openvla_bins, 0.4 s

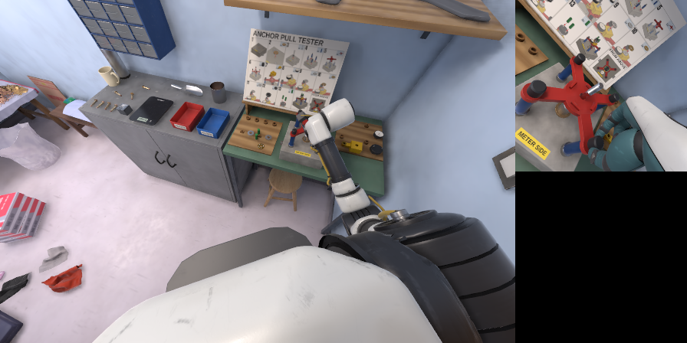R 265 -141 721, 16 54 83, 23 -84 50, 6, tips 16 31 125, 16 60 126, 6 44 66, -10 42 59, -22 40 53. Base. Camera 1537, 0 -52 -85

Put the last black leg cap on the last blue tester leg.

128 129 129 128 128 128 0 127 125 129 128 131 129 128 128 128 128 128 128 128 128 128 128 128 128
